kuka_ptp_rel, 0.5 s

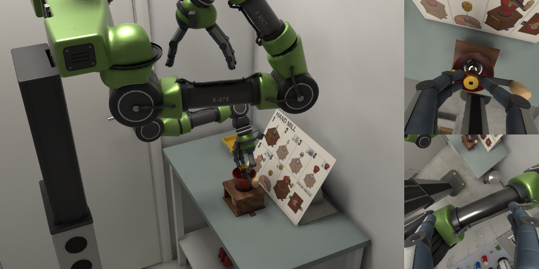R joints 14 81 134 -14 109 9, 245 -232 1626, 6 1 -100, 84 -54 4, 126, tips 0 -75 146, 12 74 147, -12 74 147. L joints -1 14 79 36 -87 98, 561 158 967, -1 6 -100, 13 -99 -6, 31, tips 0 26 145, 12 -23 147, -12 -23 147. Torso joints 830. Base. Camera -143 -1225 2103, 30 79 -54, 92 -38 -4

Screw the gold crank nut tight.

R: PTP_REL {A1 -0.07, A2 -0.03, A3 -0.03, A4 -0.04, A5 0.06, A6 0.03}
L: PTP_REL {A1 -4.76, A2 -5.02, A3 6.41, A4 -25.87, A5 21.04, A6 55.99}
L: GRIP(20.1)
L: SET_thumb({thumb_x 0.0, thumb_y -4.2, thumb_z 0.5})
L: SET_index({index_x 0.0, index_y 6.5, index_z 0.0})
L: SET_middle({middle_x 0.0, middle_y 7.2, middle_z 0.1})
